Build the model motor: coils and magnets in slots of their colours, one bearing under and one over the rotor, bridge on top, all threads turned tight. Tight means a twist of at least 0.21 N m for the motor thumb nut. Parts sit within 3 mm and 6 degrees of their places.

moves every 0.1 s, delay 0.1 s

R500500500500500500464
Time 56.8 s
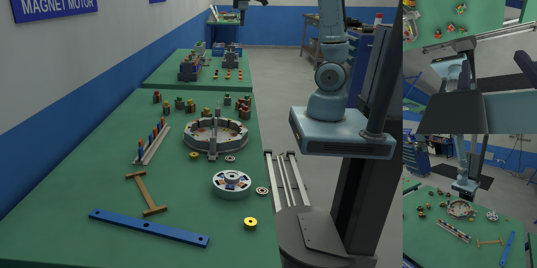C525 R543535604501600500510500599072e609474556

R498501498500499500500
R495504496500497500500
R488512491500493500500
R480521484500488500500
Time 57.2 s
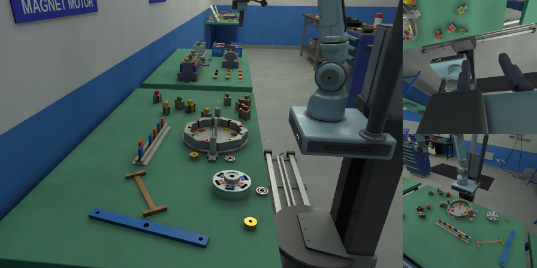C525 R542536603501600500508500600048e608474556

R477531480500485500500
R478538481500486501500
R484541487500490501500
R491542493500495500500
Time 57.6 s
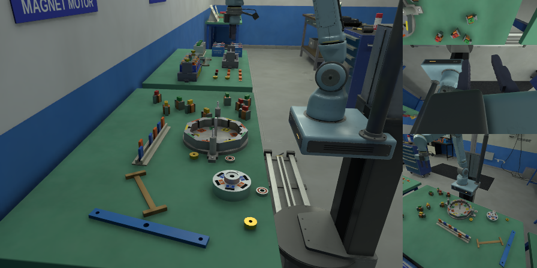C525 R532551594500600500486500599036e602475557

R497541498
R500541500
R500543500
R500542500
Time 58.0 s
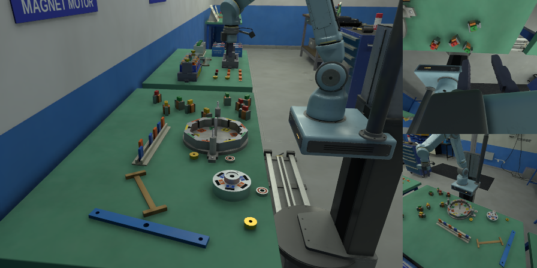C525 R530569593500600500483500599036e595478560

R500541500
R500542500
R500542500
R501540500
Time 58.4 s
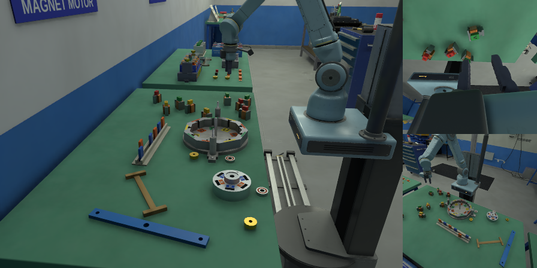C525 R530586593500600500483500599036e586482564

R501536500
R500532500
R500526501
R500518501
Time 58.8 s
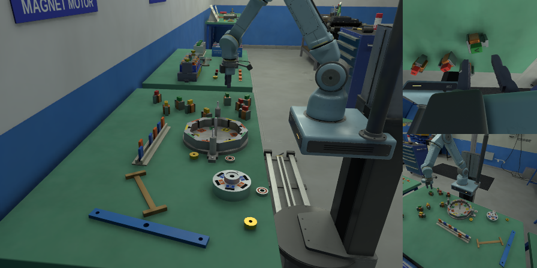C525 R530604593500600500483500599036e577488569

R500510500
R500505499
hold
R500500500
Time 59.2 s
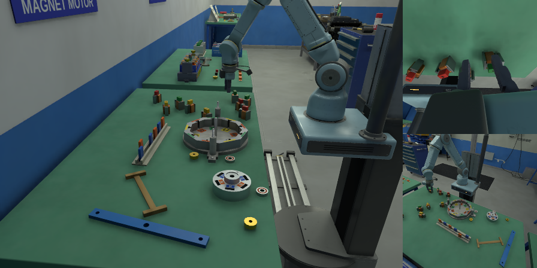C525 R531608593500600500483500599036e574491571

hold
hold
R503497503
R507494507500501500500
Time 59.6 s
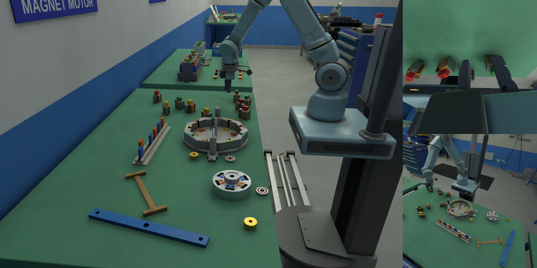C525 R531608593500600500483500599036e574491571

R514495514500504500500
R519499519500505500500
R518501519500504500500
R514501514500503500500
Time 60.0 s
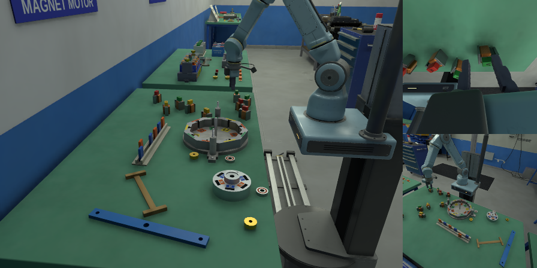C525 R537606600500600500488500599036e578489573

R508502507500502500500
R503503503
R500503500
hold
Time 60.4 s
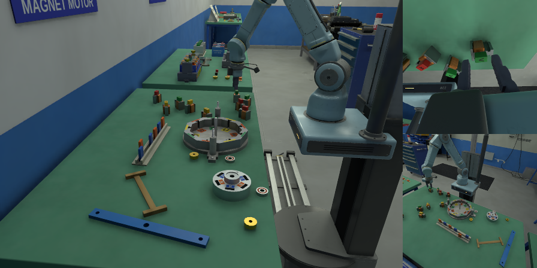C525 R540607603500600500491500600036e579489575

hold
hold
R502501502500502500500
R505503504500504500500
R505508504500504500500
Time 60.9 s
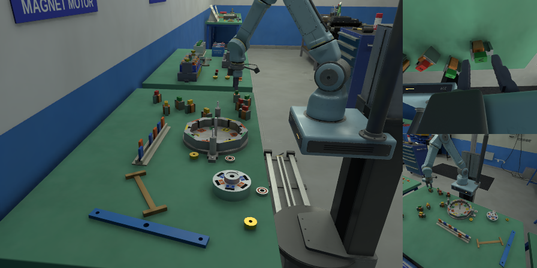C525 R541608603500600500493500600036e579489576

R504512503500503500500
R502513503
R501510502
R500507502
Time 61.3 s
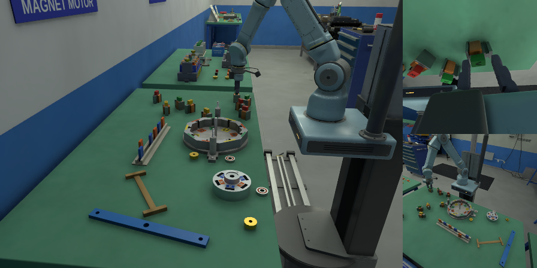C525 R542613605500600500496500600036e577491578

R500504501500500500464
hold
hold
hold
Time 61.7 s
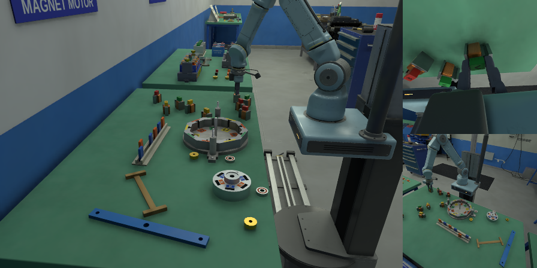C525 R542614605500600500497500600024e576493579

hold
hold
hold
R499497499
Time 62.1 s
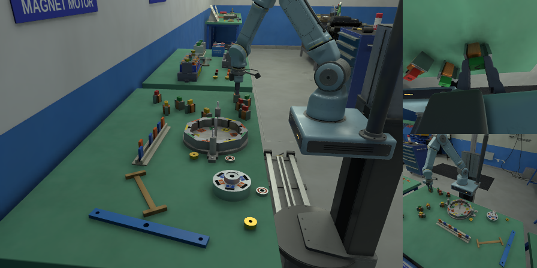C525 R542614605500600500497500600023e576493579

R498492496
R496481487
R493471476
R487460462
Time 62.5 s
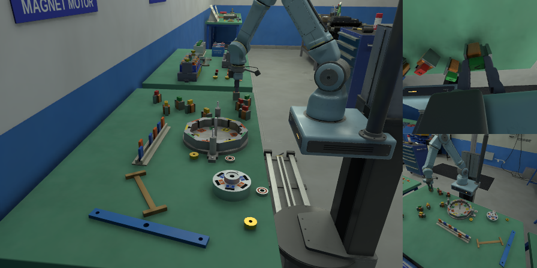C525 R541608601500600500496500600023e578490576

R484456452500499500500
R482456446
R481460444500499500500
R480469444
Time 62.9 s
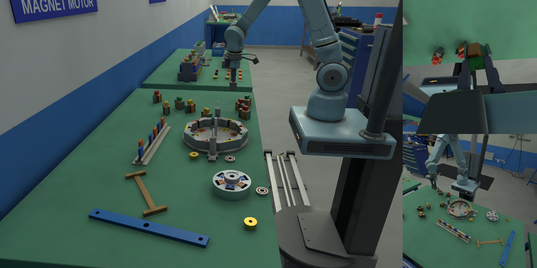C525 R533590580500600501496499600023e586481560

R481481444
R480491443500499500500
R481497444
R481499445499499500500
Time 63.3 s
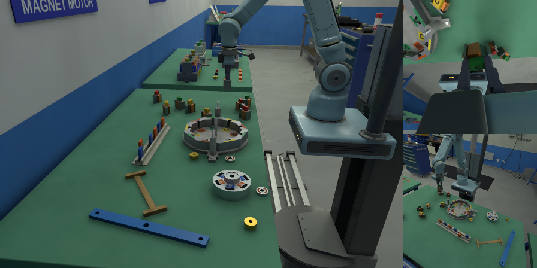C525 R525583555500600501495499600023e588479549

R481500445499499500500
R481500445500499500500
R482500447500499500500
R486501457500499500500
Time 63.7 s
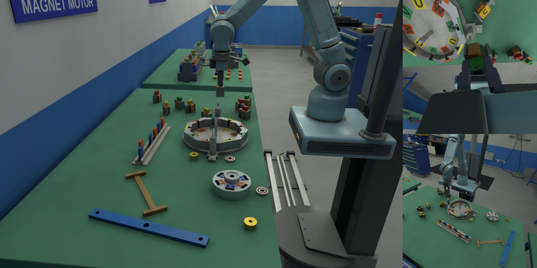C525 R516583531500600501493499600023e582482541

R489505466
R493514479
R496523489
R498528497
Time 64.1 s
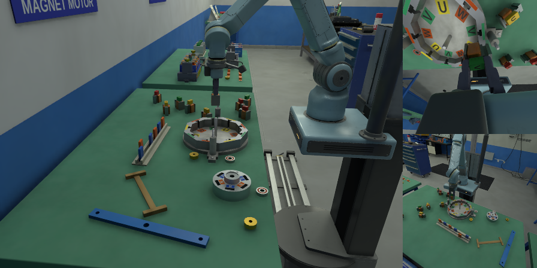C525 R512588518500600501492499600023e576486534

R500529499
R501524500
R500518501
R500509501
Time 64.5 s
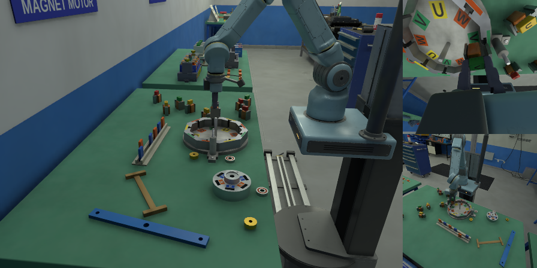C525 R511600517500600500492500600023e569491532

R500503501
R500501500
R500500500
hold
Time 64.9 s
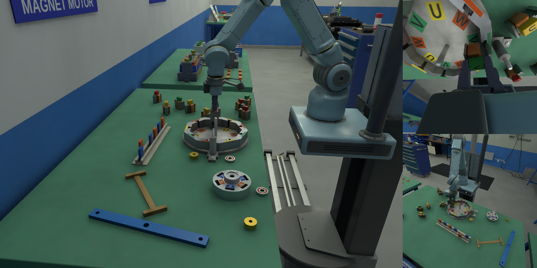C525 R511602517500600500492500600023e567492532

hold
R500500500
R499501499
R498503499
R499504499
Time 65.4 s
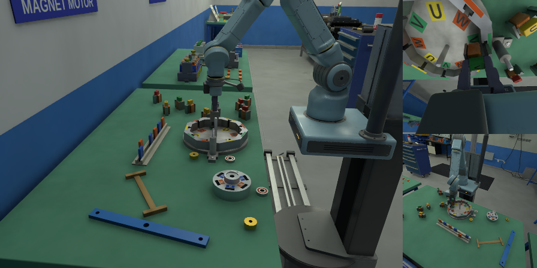C525 R511602517500600500492500600023e567492532

R500504500
R500504500
R500505500
R500506500
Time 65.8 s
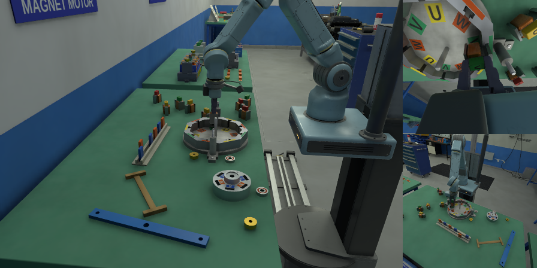C525 R511604517500600501492499600023e565493531

R501506500
R501506500
R500506500
R500506500
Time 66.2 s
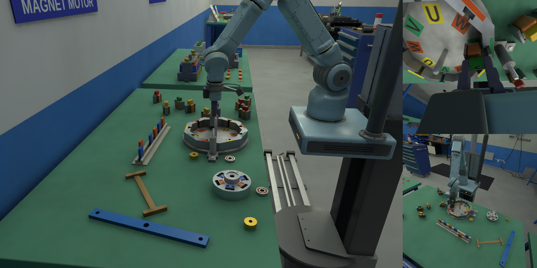C525 R511607517500600501492499600023e564494531

R500506500
R501506500
R500506500
R500506500
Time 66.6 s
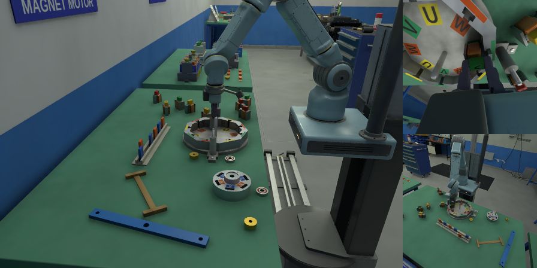C525 R511609517500600501492499600023e563496531

R500506500
hold
hold
R500499500
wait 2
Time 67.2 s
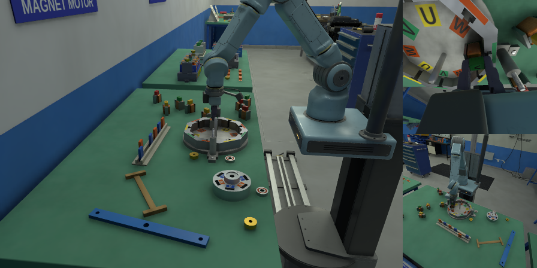C525 R511611517500600500492500600023e561497530

hold
R500500500500500500510
hold
hold
hold
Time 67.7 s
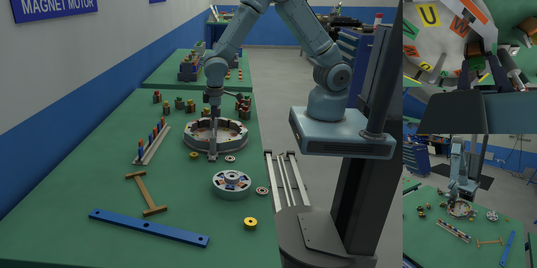C525 R511611517500600500492500600034e561497530

hold
R500498499
R500494498
R501487498
R500481500500500500503
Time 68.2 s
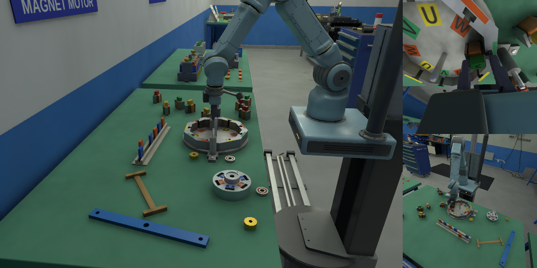C525 R511610517500600500492500600033e562496530

R498483503
R494490508
R486497518501502502500
R477500529501504503500
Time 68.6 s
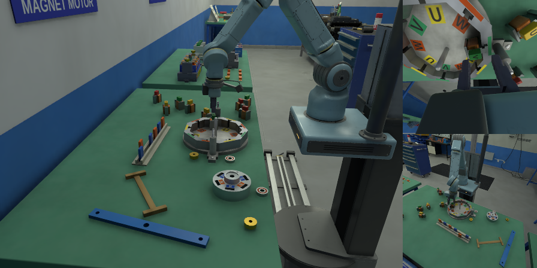C525 R510603518500600501492499600036e565493532

R469500538501505503500
R464500545501506504500
R462500547501506505500
R462500548501507505500
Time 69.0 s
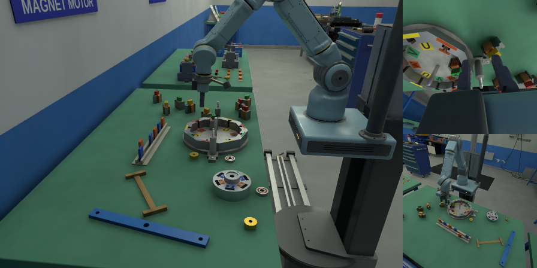C525 R497603534495600502500498600036e560497538

R462500547501507505500
R461500547501506505500
R461500547500506505500
R462500547500506505500
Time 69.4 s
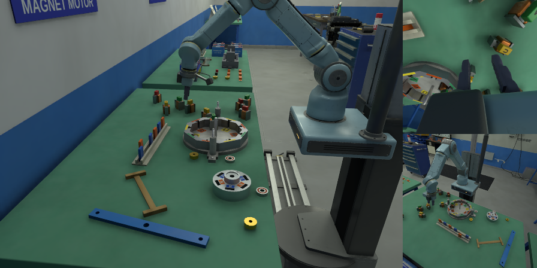C525 R480603555488599505510496599036e553504548

R462500548501507505500
R462500546501507505500
R462500546500506505500
R463500546500506505500
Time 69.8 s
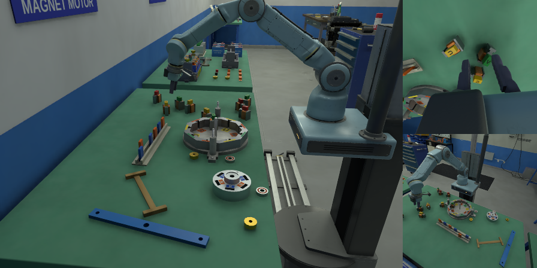C525 R464603576482598507520497598036e545515558

R465500542500506505500
R469501536500505505500
R478505527500503504500
R486510518500502502500
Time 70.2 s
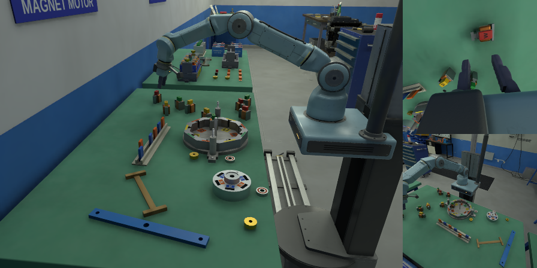C525 R449603595476597508528499596036e537532568

R492511508
R496508503
R499503501
R500501500
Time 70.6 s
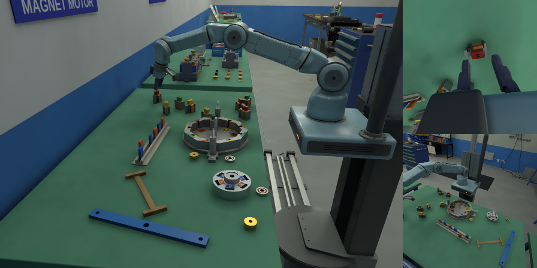C525 R445607600475596509530499595036e534541571

hold
hold
R500501500500502501500
R499504500500503501500
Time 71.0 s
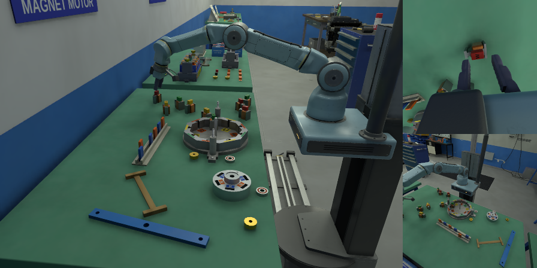C525 R445608600474596509531499595036e534541571

R498508500500502500500
R497512501
R497511502
R498510503
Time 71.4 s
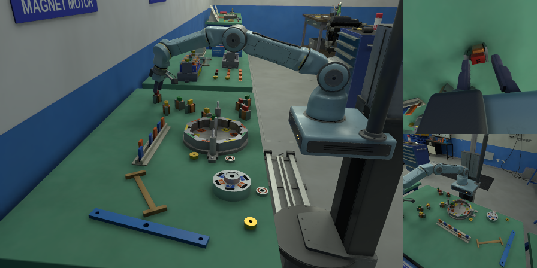C525 R444612600474596510533499594036e533544571

R499507502
R500504501500500500464
hold
hold
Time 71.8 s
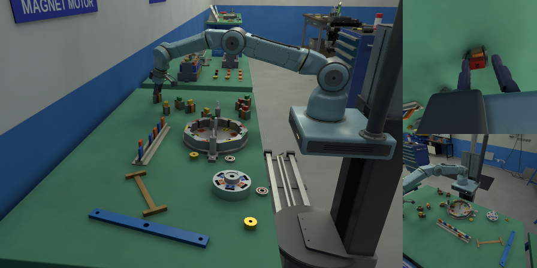C525 R444614601474596510533499594035e533546571

hold
hold
hold
R500499500
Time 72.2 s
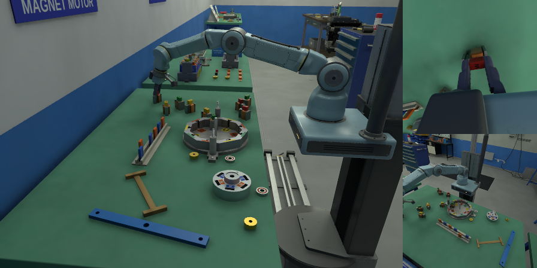C525 R444614601474596510533499594023e533546571

R500497499
R502492496
R507481488
R512470478
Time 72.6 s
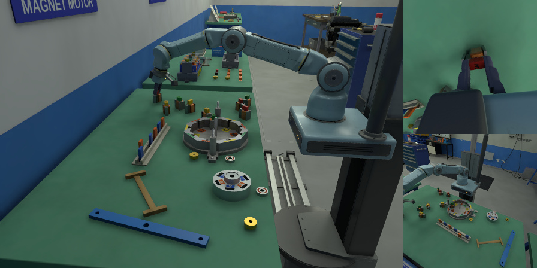C525 R444612600474596509533499594023e533545571

R518462465
R523462456500499500500
R527470450
R529481448500499499500
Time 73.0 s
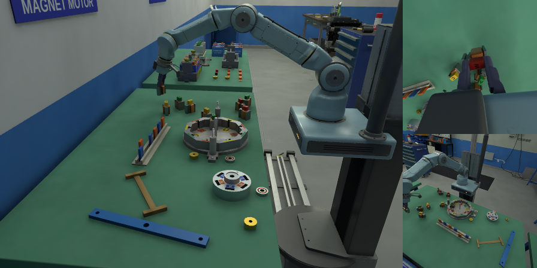C525 R453597584473596510532500595023e540524562

R528491447500499499500
R528497448
R528500448500499500500
R528499448
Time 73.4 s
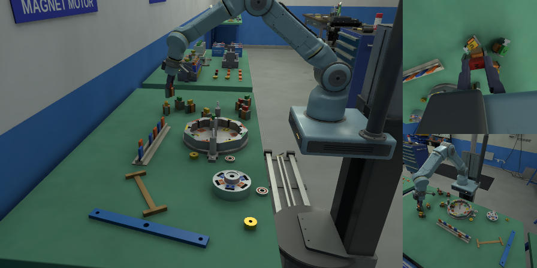C525 R465594560474596509531499595023e549508548

R527498449
R527499449500499500500
R528500448
R529499447500499499500
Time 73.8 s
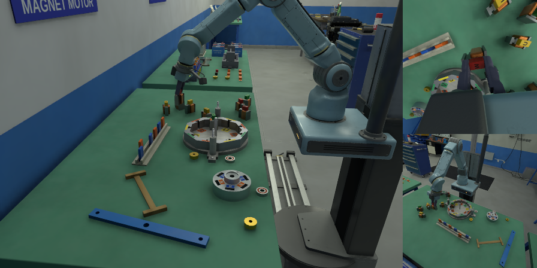C525 R477594537473596509530500595023e557499535

R528499447
R527499449500499500500
R528499449
R528499449500499500500
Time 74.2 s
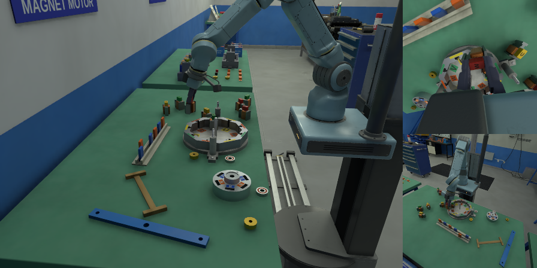C525 R489594514473596508529500596023e566495522

R526500449
R526501450500499500500
R524505456
R520509464500499499500
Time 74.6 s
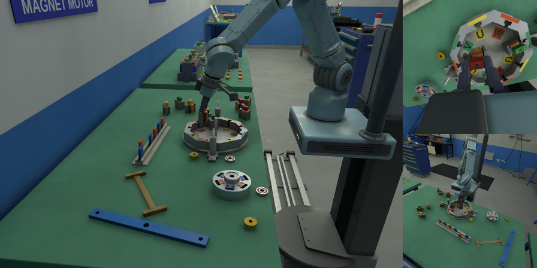C525 R500594491473596508527500596023e574493509

R514514474
R508515484
R504511493
R501506498
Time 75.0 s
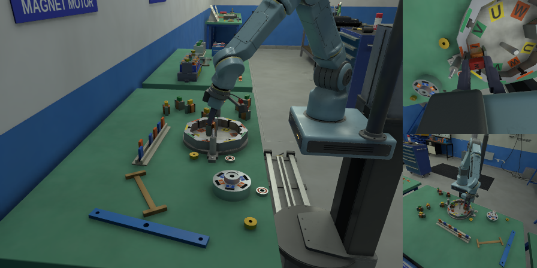C525 R506600481474596508527499596023e576496501

hold
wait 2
R500499500
R500501500
R499502500500499499500
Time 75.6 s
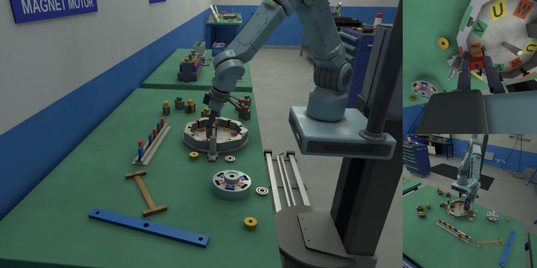C525 R506601481474596508527500596023e575497500

R500504500
R500505500
R501505500
R500505500
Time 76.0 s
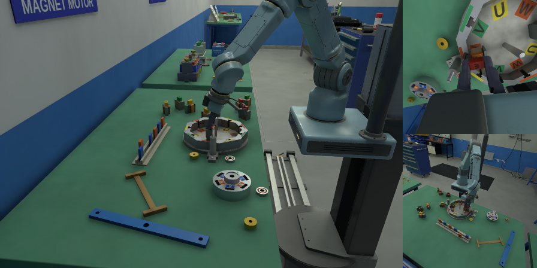C525 R505603481475596507526500597023e574498500

R500505500
R500505500501500500500
R500506500
R500506500
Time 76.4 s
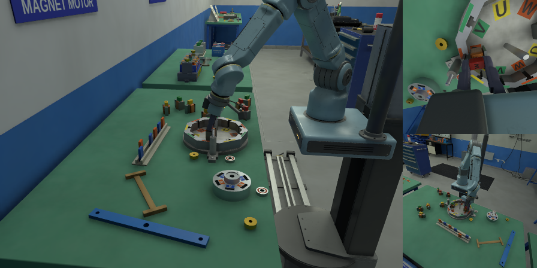C525 R505605481474596507526499597023e573499499

R500506501
R500506500
R500507500
R500506500
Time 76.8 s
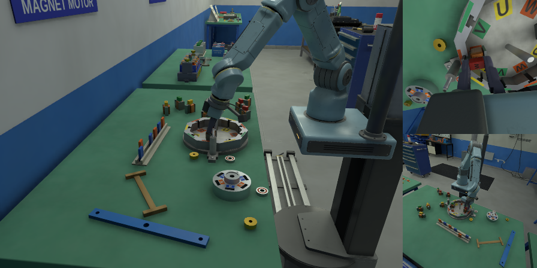C525 R505608481474596508526499597023e572500498

R500506500
R500506500
R500505500
hold
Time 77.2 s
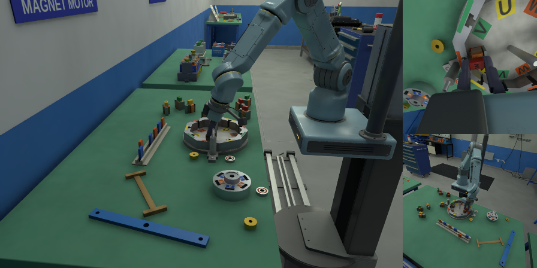C525 R505611481474596508526499597023e571502497

hold
R500499500
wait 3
R500500500500500500510
hold
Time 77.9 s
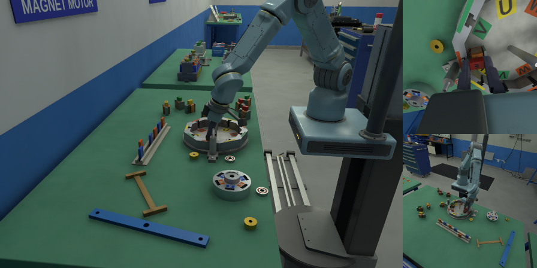C525 R505611481474596508526499597023e571502497

hold
hold
R500499500
R500497499
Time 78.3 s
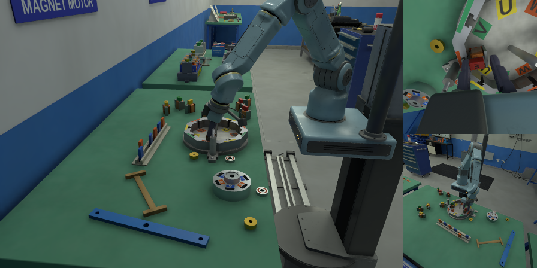C525 R505611481474596508526499597033e571502497

R499491499
R499481500
R498475505499501500492
R496477514499502499500
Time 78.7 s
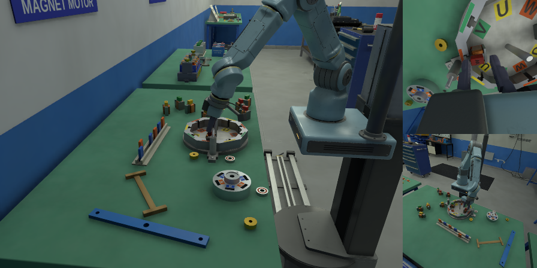C525 R505605481474596508526499597033e573500499

R491485525499504498500
R487493537498506497500
R484497548497507497500
R482500554497508497500
